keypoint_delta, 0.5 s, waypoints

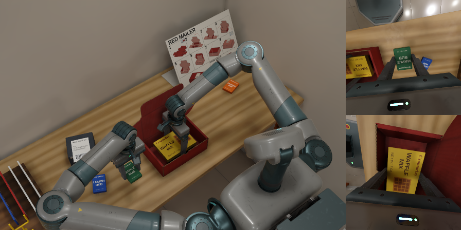R 11 1349 952, -2 100 3, -60 -4 80, 109. L -166 1289 768, 0 100 1, -79 1 -62, 56. Base. Camera 1413, 0 77 64, 100 0 0

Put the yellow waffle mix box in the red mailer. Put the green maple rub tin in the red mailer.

R499541502500497499505504492 L500500499504499504497499498 B500500500
